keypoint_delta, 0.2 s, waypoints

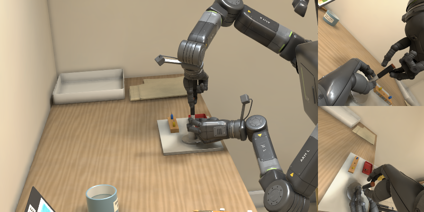R 75 589 1672, 0 100 0, 14 0 99, 21, tips 15 29 124, 23 65 126, 7 65 125, -10 40 64, -21 39 56. L 78 658 1666, -56 9 83, 83 0 56, 6, tips 15 -35 124, 24 -56 126, 6 -57 125, -10 -43 56, -22 -42 51. Base. Camera 741, -2 34 94, 100 6 0

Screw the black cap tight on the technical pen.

R501500500518500507480500494t500500500i500500500m500501500r500500502l500499501 L500500500495500496505500503t503478492i497515493m500508496r500501500l501501501 B500500500
